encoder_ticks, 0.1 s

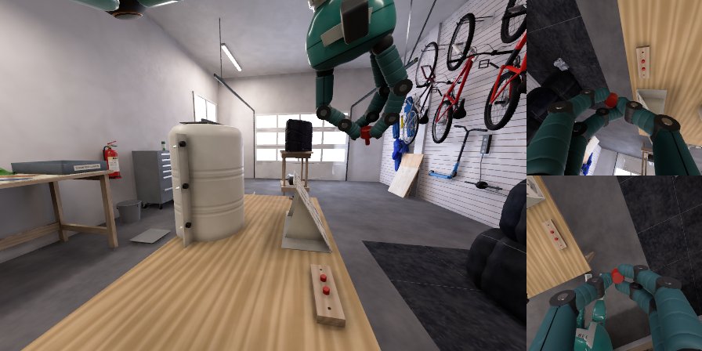R joints 139 55 -87 65 -69 106 -52, 568 -183 1177, 8 -7 -99, 5 -100 7, 3, tips 0 -9 144, 12 13 146, -12 8 146. L joints 129 69 -83 127 87 -72 11, 465 80 1043, 45 -18 -88, -12 96 -25, 0, tips 0 10 144, 12 -13 146, -12 6 141. Torso joints 423. Base. Head 34 9. Camera 178 52 1014, 82 56 -15, 56 -83 0
3631,2675,1054,2792,1259,3258,1452,3,0,-9,144,12,13,146,-12,8,146,3519,2831,1103,3498,3042,1230,2173,0,0,10,144,12,-13,146,-12,6,141,423,0,0,2048,2438,2149

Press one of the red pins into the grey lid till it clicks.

3629,2675,1057,2789,1257,3261,1431,0,0,17,129,12,-15,131,-12,-7,139,3575,2775,1153,3414,3221,1151,1981,0,0,-12,132,12,16,130,-12,15,135,423,0,0,2048,2438,2149
